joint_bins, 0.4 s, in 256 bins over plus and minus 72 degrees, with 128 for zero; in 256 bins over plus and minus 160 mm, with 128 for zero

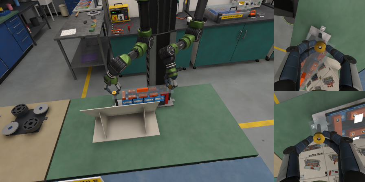R joints 46 -10 109 -36 -82 -114, 275 -513 149, 1 1 -100, 39 92 1, 23, tips 0 -24 145, 12 16 146, -12 16 147. L joints -60 6 92 -36 -82 -112, 358 -135 149, -2 0 -100, 99 13 -2, 23, tips 0 24 144, 12 -16 146, -12 -16 146. Torso joints 813. Base. Camera 1054 -543 859, -71 17 -69, 30 95 -7

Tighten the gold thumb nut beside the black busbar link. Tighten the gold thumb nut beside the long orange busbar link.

129 138 118 128 95 168 18 128 117 131 128 134 130 128 136 131 135 122 135 161 151 68 41 128 137 130 128 119 131 128 120 131 128 128 128 128
